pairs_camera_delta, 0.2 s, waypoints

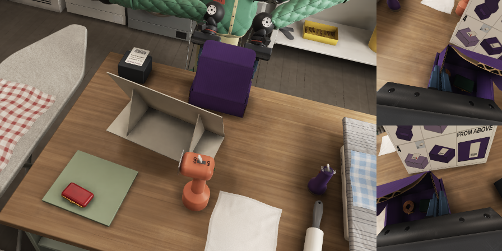R 49 -252 1429, -25 96 11, -95 -27 14, 2. L 251 -200 1410, -22 97 10, -97 -23 5, 2. Base. Camera 1060, 9 -65 -75

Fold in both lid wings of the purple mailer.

R: position x=+1 y=+2 z=+21 rotation rx=-9.4 ry=-2.3 rz=+0.9 grip=-2 | L: position x=+1 y=+2 z=+20 rotation rx=-8.7 ry=-2.4 rz=+0.6 grip=-2 | base forward=-1 left=+0 turn_left=+0.0
